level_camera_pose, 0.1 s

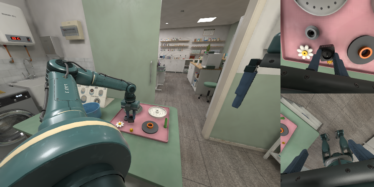R 241 97 123, 0 100 0, 59 0 -81, 110. L -62 403 506, 0 100 0, 95 0 -32, 32. Base. Head 54 24. Camera 473, 0 41 91, 100 0 0
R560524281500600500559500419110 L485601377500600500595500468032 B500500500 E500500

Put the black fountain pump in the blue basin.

L476593379499600500594501465024
